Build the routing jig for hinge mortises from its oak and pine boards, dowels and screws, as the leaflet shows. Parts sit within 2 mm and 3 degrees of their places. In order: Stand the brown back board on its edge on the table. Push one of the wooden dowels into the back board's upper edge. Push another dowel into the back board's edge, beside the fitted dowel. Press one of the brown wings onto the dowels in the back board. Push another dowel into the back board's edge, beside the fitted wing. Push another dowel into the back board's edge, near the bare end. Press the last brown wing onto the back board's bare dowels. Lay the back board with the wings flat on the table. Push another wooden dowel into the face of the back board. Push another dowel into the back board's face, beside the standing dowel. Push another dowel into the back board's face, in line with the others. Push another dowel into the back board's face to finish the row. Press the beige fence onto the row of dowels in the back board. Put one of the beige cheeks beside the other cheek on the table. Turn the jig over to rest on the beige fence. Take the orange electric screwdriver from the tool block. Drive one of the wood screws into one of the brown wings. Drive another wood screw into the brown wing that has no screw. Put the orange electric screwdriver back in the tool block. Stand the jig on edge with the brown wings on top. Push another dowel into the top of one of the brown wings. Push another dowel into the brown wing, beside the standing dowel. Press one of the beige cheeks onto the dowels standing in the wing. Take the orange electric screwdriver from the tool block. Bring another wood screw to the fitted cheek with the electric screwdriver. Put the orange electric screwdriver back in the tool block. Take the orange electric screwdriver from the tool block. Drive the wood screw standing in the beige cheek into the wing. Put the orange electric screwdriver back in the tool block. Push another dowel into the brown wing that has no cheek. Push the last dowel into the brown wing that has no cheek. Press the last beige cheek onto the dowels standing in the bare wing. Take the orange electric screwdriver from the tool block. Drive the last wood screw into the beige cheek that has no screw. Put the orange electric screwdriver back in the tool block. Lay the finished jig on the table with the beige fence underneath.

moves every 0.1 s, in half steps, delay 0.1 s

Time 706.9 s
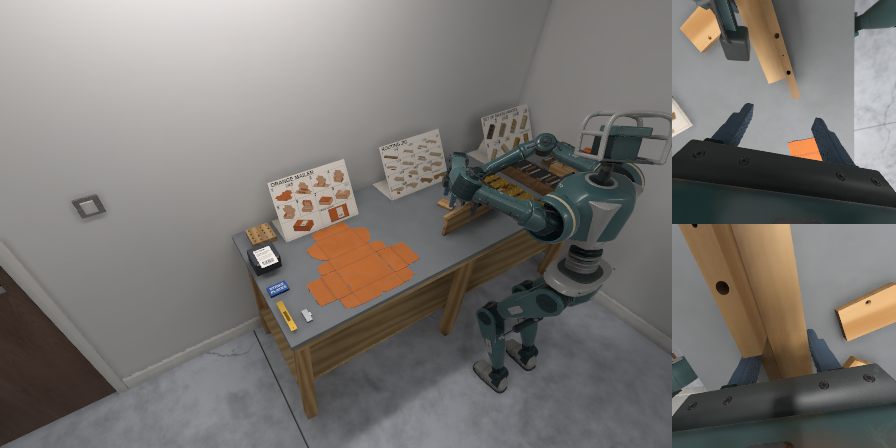C540 R664783611500600499444500583058e729691612 L627747587500600500502500400081e611677516

L530528521500446500500
L521532513500452498500
L509534506500462498500
L505532503500474500500
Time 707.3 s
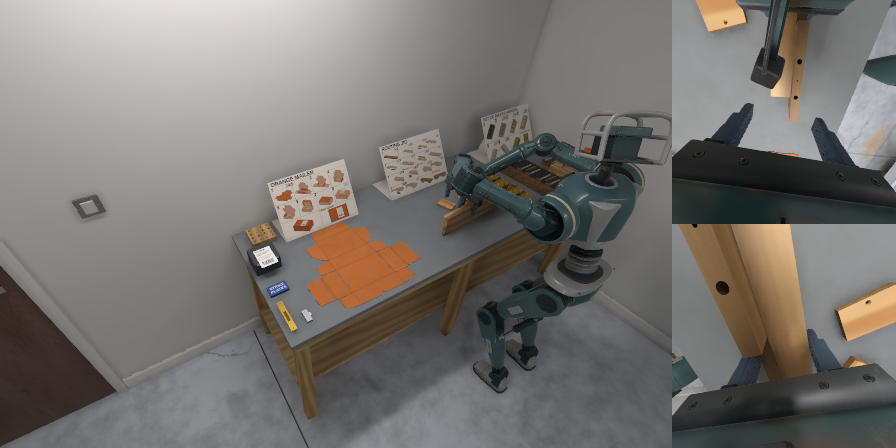C540 R664783611500600499444500583058e729691612 L634753592500600500541500409081e614675523

L500530502500486500500
hold
L498508500
hold
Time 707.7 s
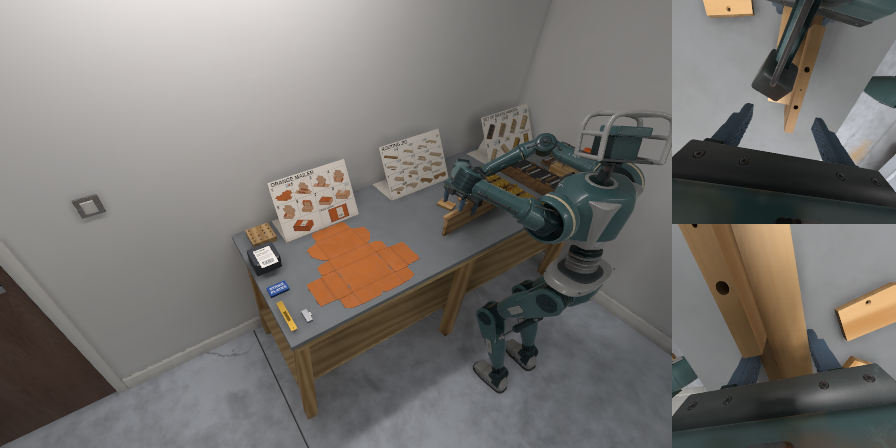C540 R664783611500600499444500583058e729691612 L635759592500600500555500417081e614677525

L500500500500500500500
hold
hold
L501520504
L503542506500498498500
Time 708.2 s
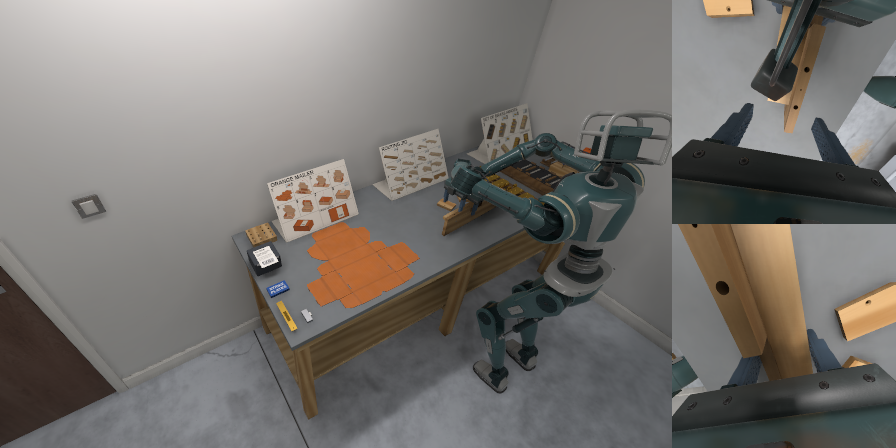C540 R664783611500600499444500583058e729691612 L635759592500600500555500417081e614677525

L503564506
L501572504
L500574500e492550514
L498564500
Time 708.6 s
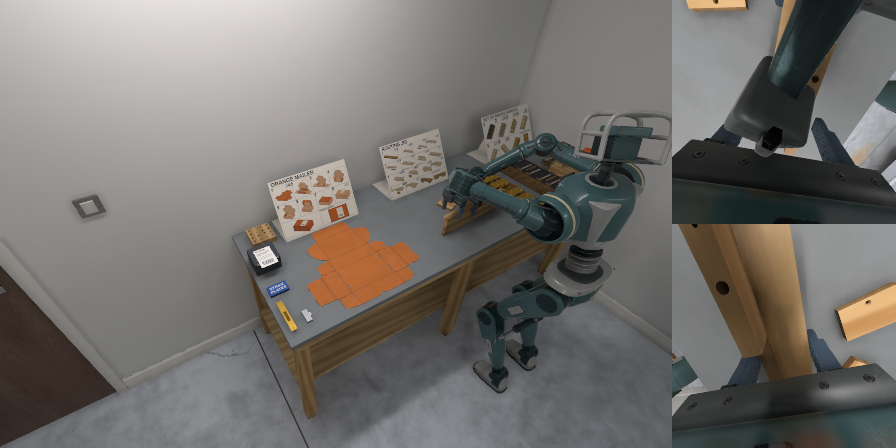C540 R664783611500600499444500583058e729691612 L636773593501600500556499417081e614683529

L498552500
L500538502500500500460
L500522500500500500460
L498510500502500500460
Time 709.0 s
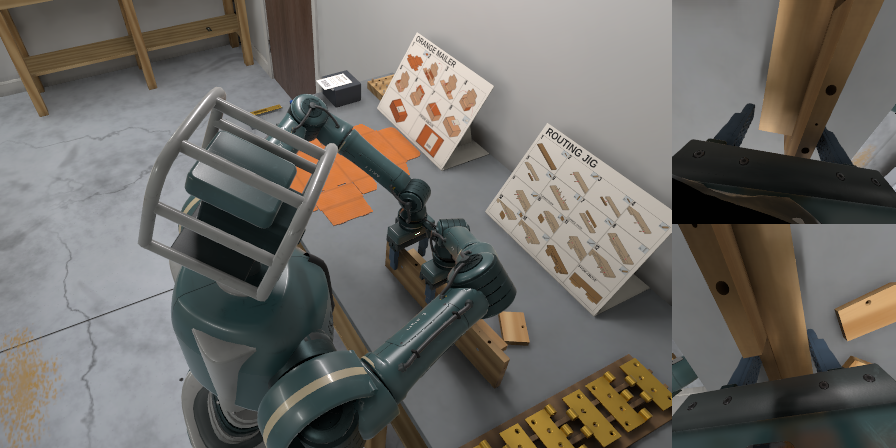C545 R556759442499600500586500551058e552667377 L539759471499600499414499449073e479666497

L500504502500500498460
L500502500500500500460
L502502501500500500460
L502502501500500500460
L500502502500500500460
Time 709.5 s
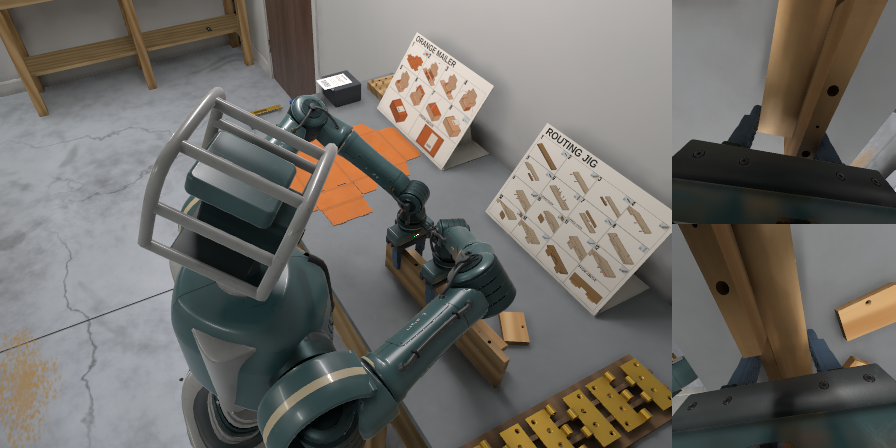C545 R556759442499600500586500551058e552667377 L539759471500600499414500449058e478667497

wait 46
R500512498500500498522
hold
hold
hold
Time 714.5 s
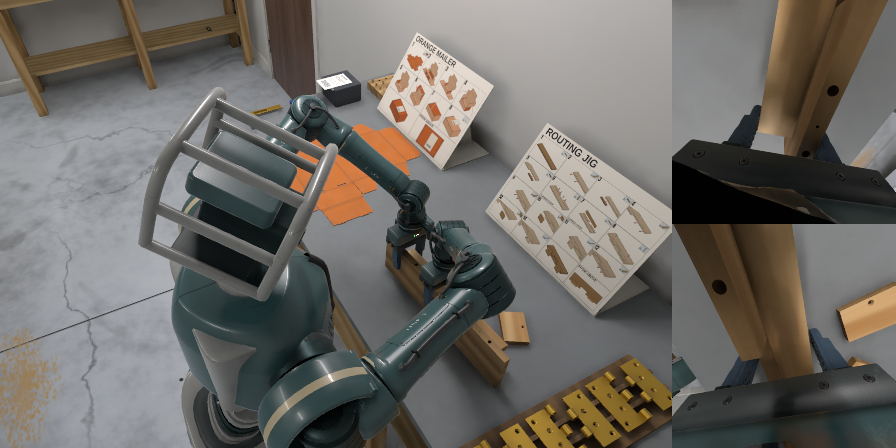C545 R556760442500600500586500551068e552667377 L539759471500600499414499449058e478667497

hold
hold
R500486500
R500462500e510488483
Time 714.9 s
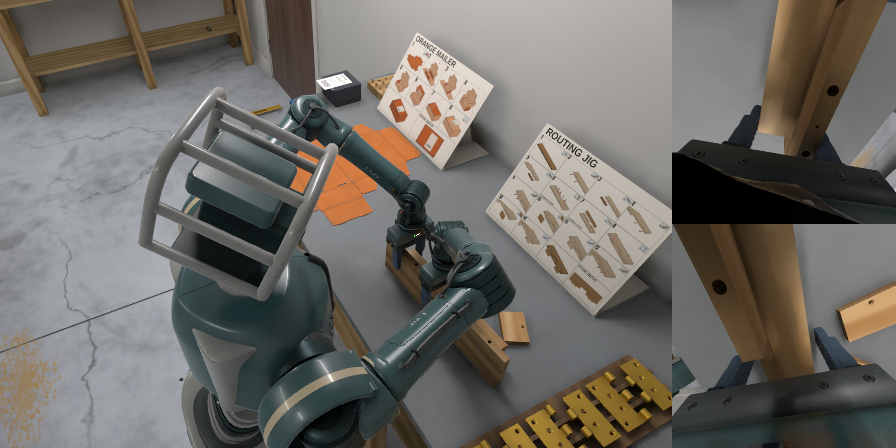C545 R555760442500600500586500551080e552667377 L539759471500600499414499449058e478667497

R500434500
R500414498
R507410486500500500460
R518422463
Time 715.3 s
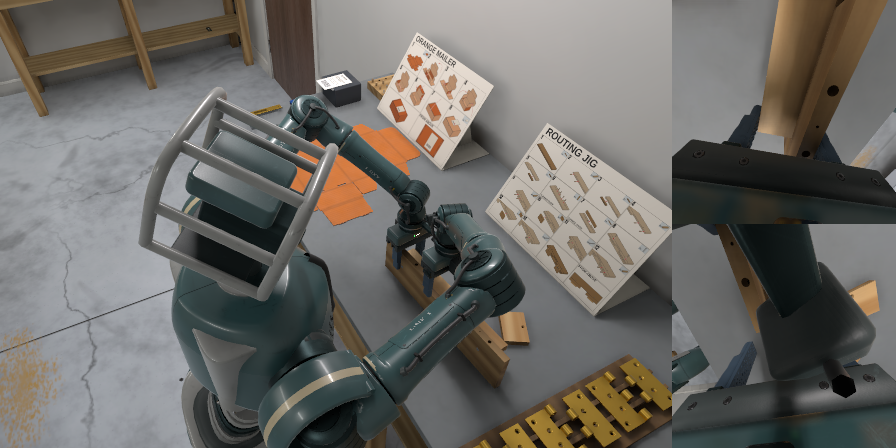C545 R555745441501600500586499551079e553661374 L539759471500600499414499449058e478667497

R532446435
R538476417
R543496405
R547504402
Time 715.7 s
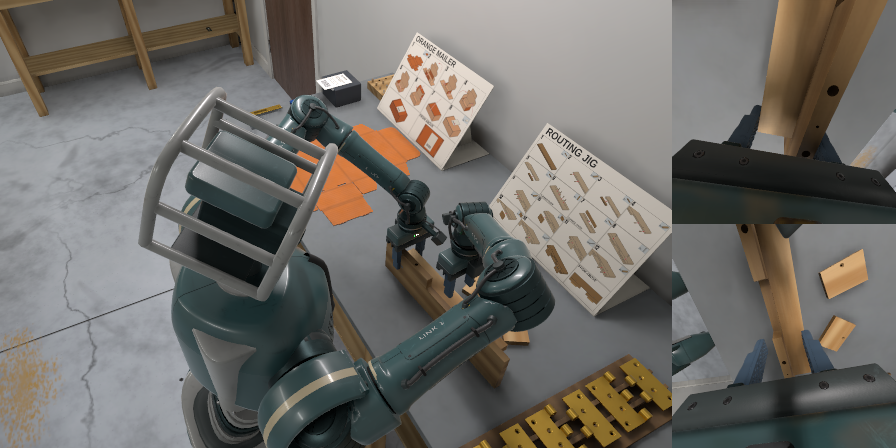C545 R562736427501600501586499551043e558651361 L539759471500600499414499449058e478667497

R547504402
R545502403
R543504405
R545504405
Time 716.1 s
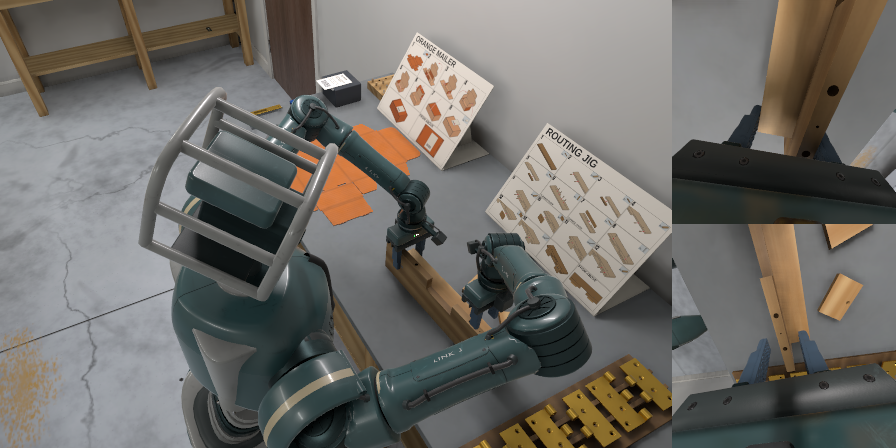C545 R572736407500600501586499551040e563648342 L539759471500600499414499449058e478667497

R545504405e512522405
R545502405498500500500e512540396
R545504403e505540400
R545504403e496538404
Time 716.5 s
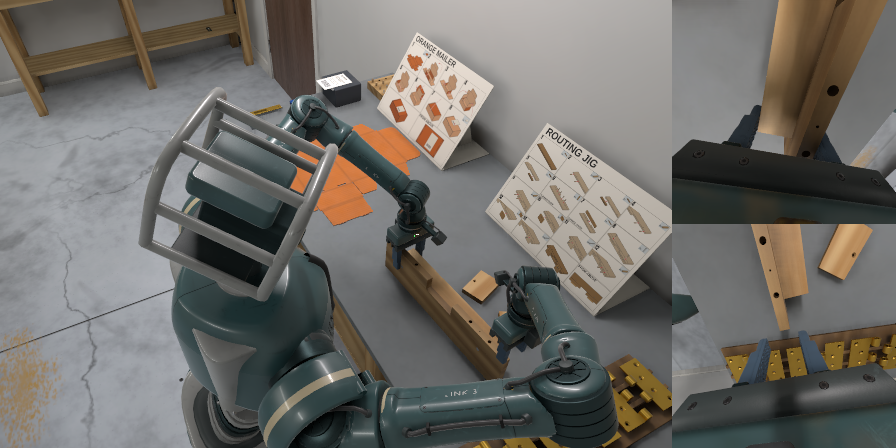C545 R582737387500600501586499551040e566652321 L539759471500600499414499449058e478667497

R542502408e490534416
R538502417e485524430
R533502430e486526442
R526502444e490528457
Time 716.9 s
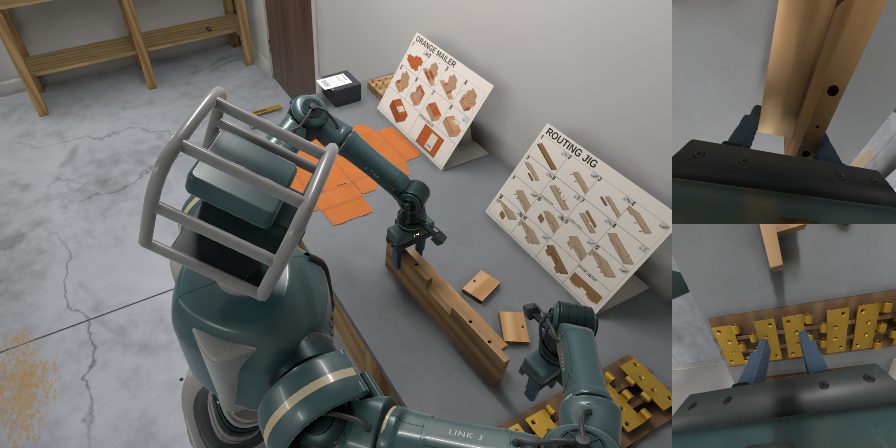C545 R590737368500600501586499551040e564659303 L539759471500600499414499449058e478667497

R518502463498502500500
R508500484
hold
hold
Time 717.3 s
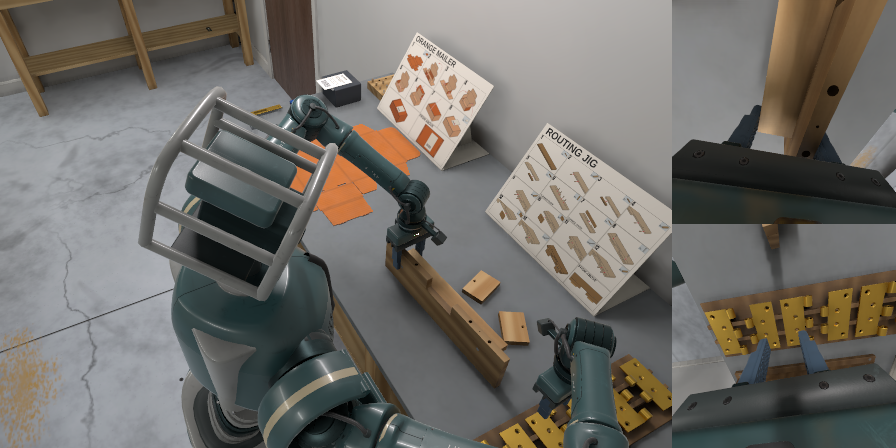C545 R593737361500600500586500550040e562662296 L539759471500600499414499449058e478667497

hold
L500502500500500500510
L500502500500500500504
L502502500
hold
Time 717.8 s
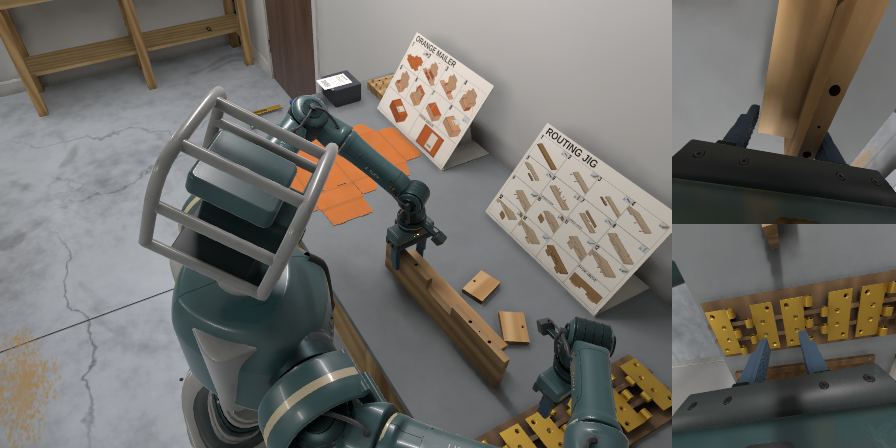C545 R593737362500600500586500550040e562662296 L539759471500600499414499449062e478667497

L501498498
L511498479
L526498453
L542500426
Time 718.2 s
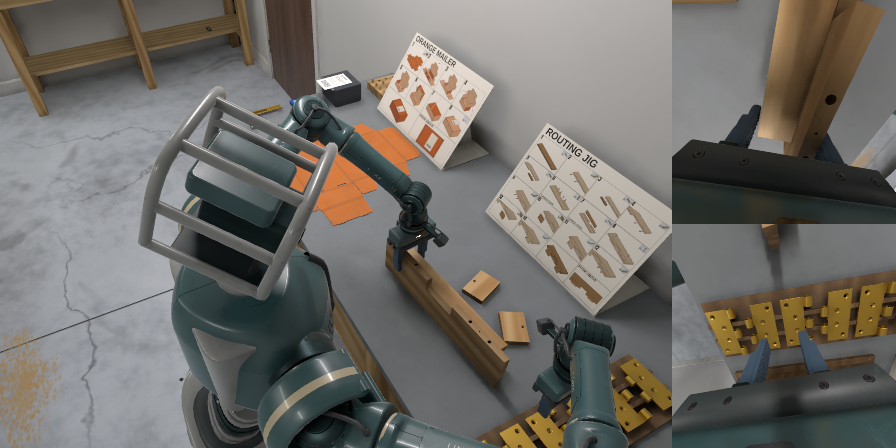C545 R593737362500600500586500550040e562662296 L540759468500600499414499449062e480667497

L549500414
L551500412
L546502419502500500500
L538500435
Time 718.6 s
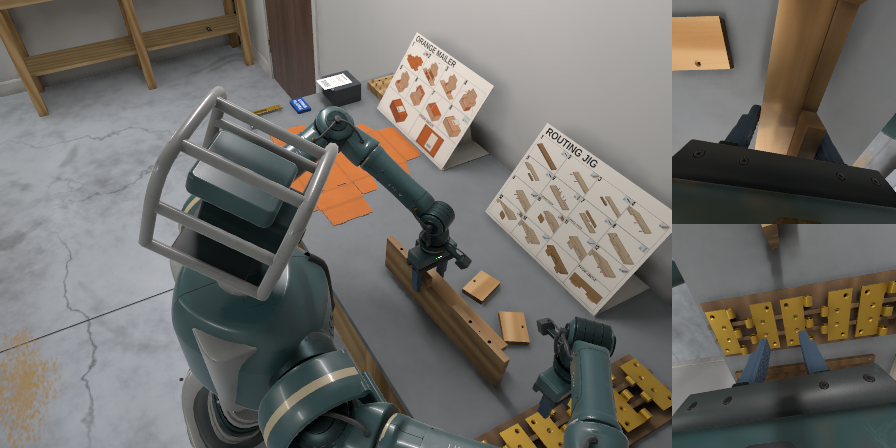C545 R593737361500600500586500550040e562662296 L550759451500600499414499449062e493668487

L529500450
L516500472
L506500490498500500460
L502500500500500500460
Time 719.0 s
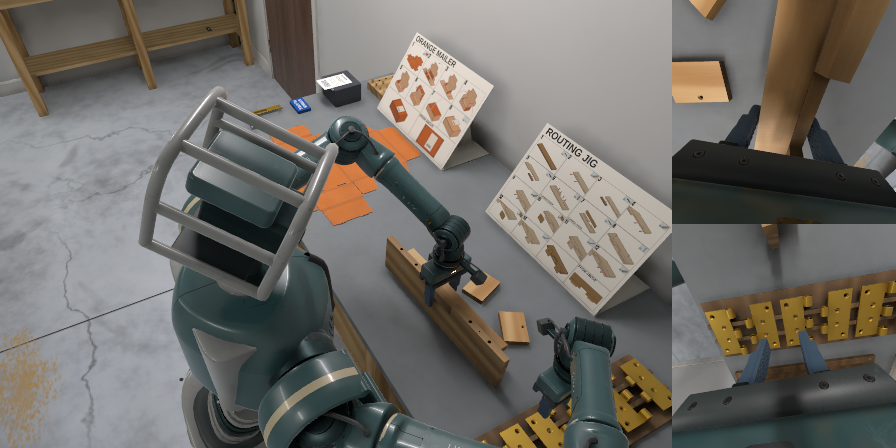C545 R593737361500600500586500550040e562662296 L556759442500600500414500449060e500670480

L501500498500500500460
L501500498500500498460
L501500498500500500460
hold
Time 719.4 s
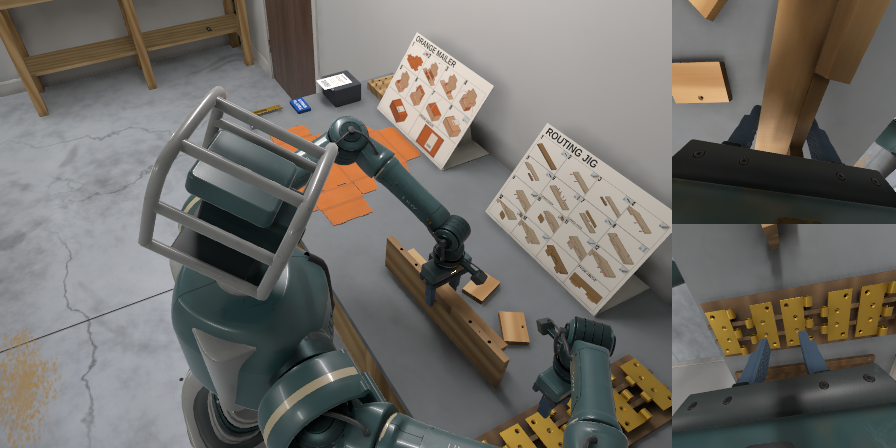C545 R593737362500600500586500550040e562662296 L556759442500600499414500449058e500670480

hold
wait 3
L502496500
L500476500
L500448500
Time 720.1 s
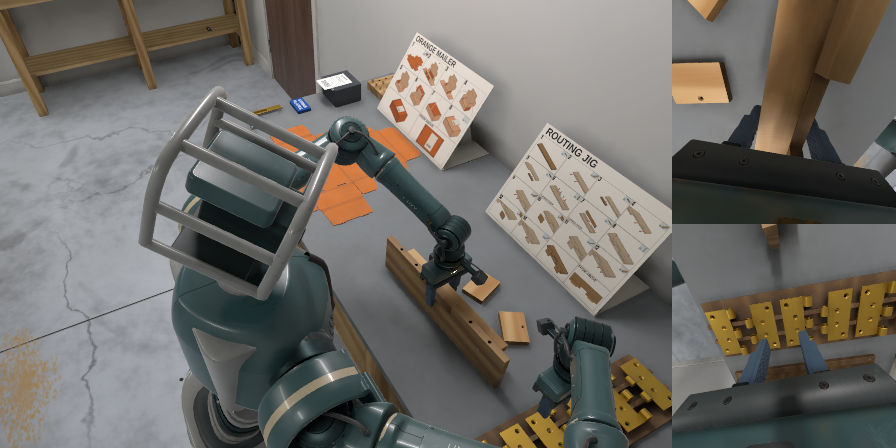C545 R593737362500600500586500550040e562662296 L556759442499600500414499449058e501670479

L502418500
L500406498
L500406500e479446505
L500414498
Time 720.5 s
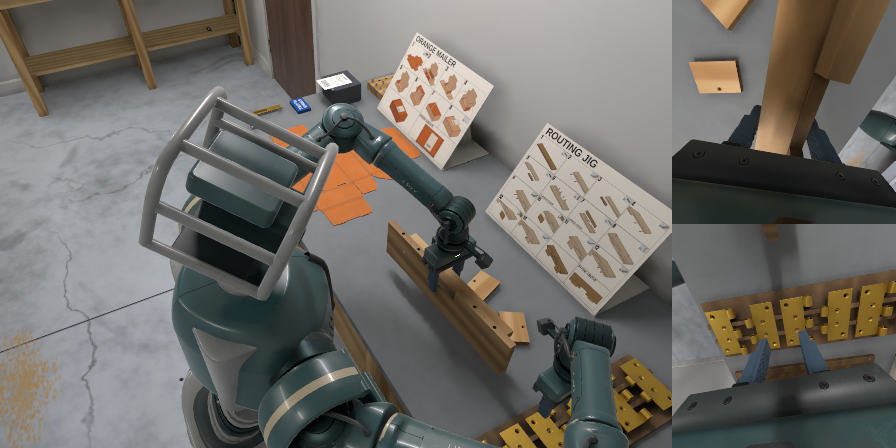C545 R594737362500600500586500550040e562662296 L556743442500600500414500449058e498662480

L500430498
L500448500
L500470500
L500486500
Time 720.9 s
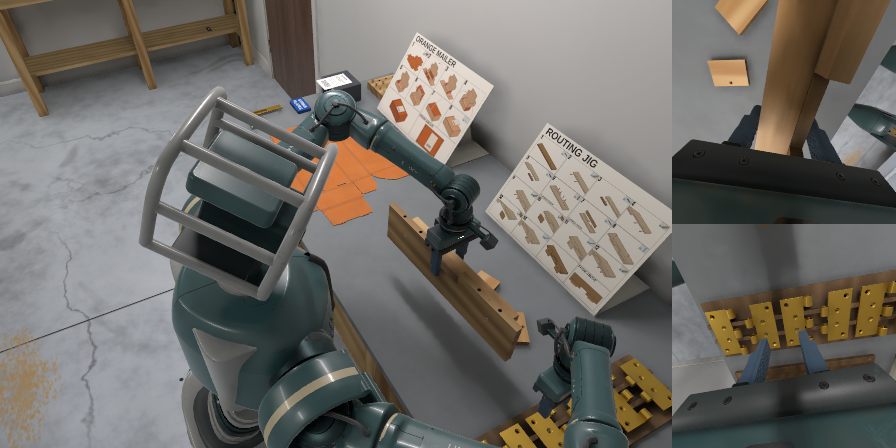C545 R594737362500600500586500550040e562662296 L556731442500600500414500449058e495655480

hold
L500496500
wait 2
B500501501
B500502502
B499504503
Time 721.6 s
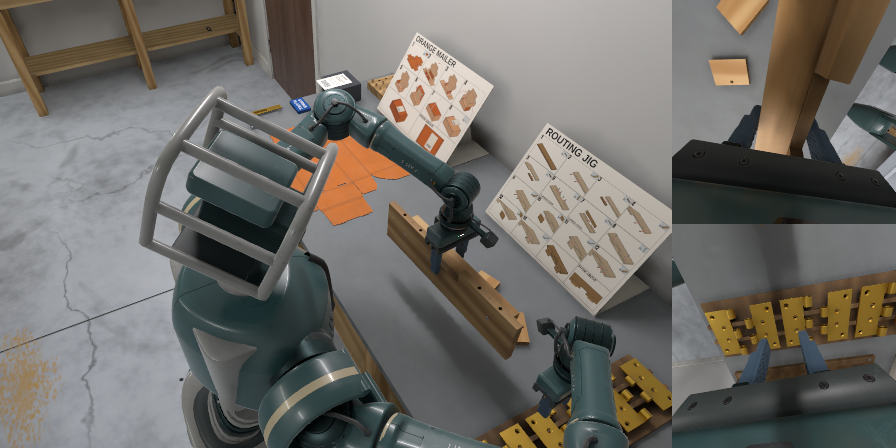C545 R593737362500600500586500551040e562662297 L556730442500600500414500449058e495654481

B499505504
B499506505
B499507506
B499508507
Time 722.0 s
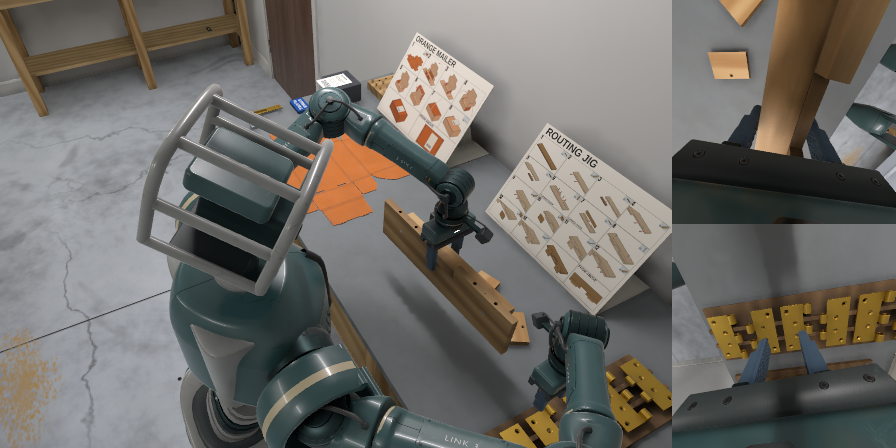C545 R592737365500600500586500551040e562662299 L554730445500600500415500448058e492654483

B499509507
B499510508
B499510508
B499510508
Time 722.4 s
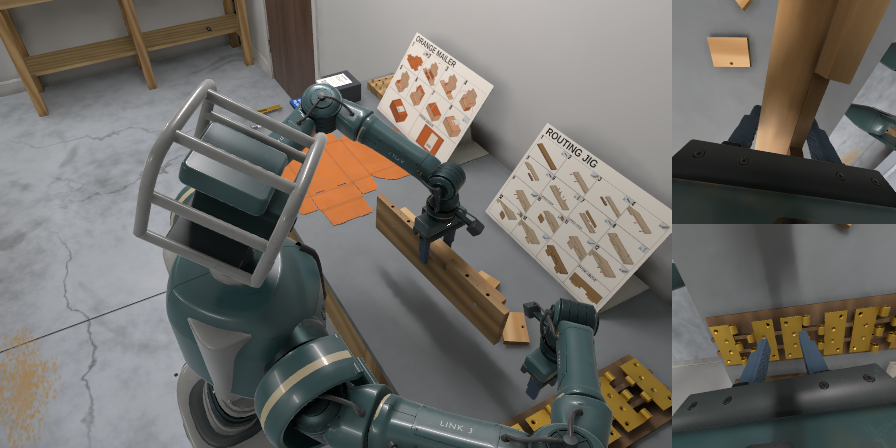C545 R590737372500600500584500554040e561662305 L550730451500600500416500446058e488654487

B499511508
B499511509
B499511509
B499510509
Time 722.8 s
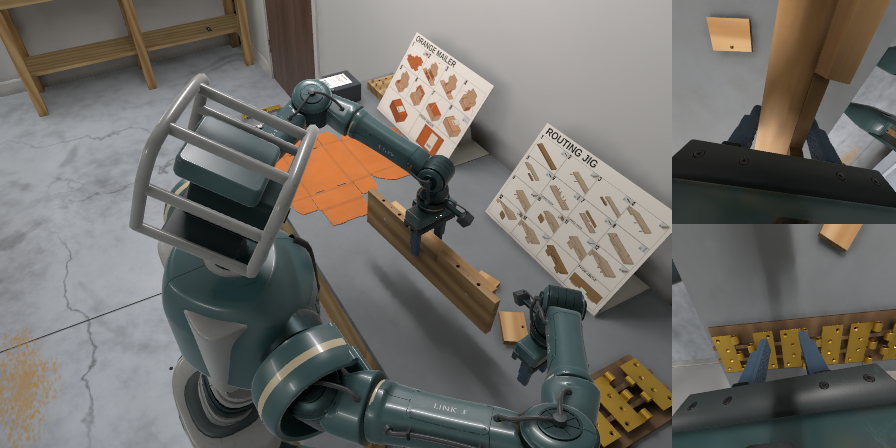C545 R588737379500600500583500556040e561662311 L545730457500600500417500444058e483654491

B499510508
B498509508
B498509507
B499508506
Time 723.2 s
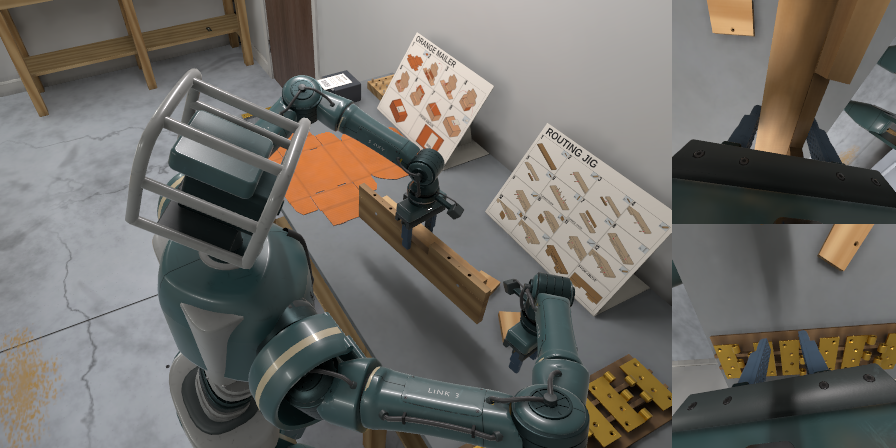C545 R585737386500600500582500558040e560662317 L541730462500600500419500442058e477654495

B500507505
B500505505
B499504504
B499503503
